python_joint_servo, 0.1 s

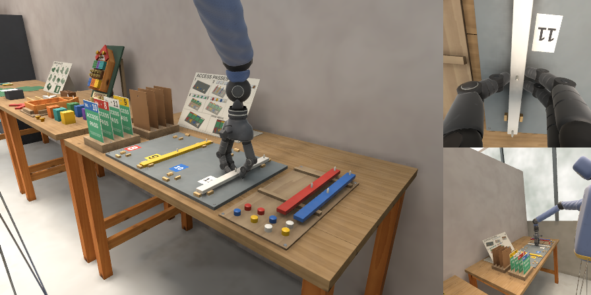R joints 96 50 -122 92 -64 3 36, 766 -439 22, -3 -1 -100, -10 99 -1, 24, tips 0 -24 176, 15 23 178, -15 22 177. Torso joints 788. Base. Camera 112 -1090 444, 63 70 -35, 74 -67 -1
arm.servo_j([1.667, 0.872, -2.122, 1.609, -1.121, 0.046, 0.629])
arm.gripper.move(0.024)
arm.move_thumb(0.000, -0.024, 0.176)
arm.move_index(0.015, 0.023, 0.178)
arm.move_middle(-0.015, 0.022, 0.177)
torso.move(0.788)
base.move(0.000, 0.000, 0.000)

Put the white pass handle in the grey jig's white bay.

arm.servo_j([1.666, 0.871, -2.122, 1.609, -1.121, 0.045, 0.629])
arm.gripper.move(0.028)
arm.move_thumb(0.000, -0.026, 0.175)
arm.move_index(0.015, 0.026, 0.178)
arm.move_middle(-0.015, 0.025, 0.177)
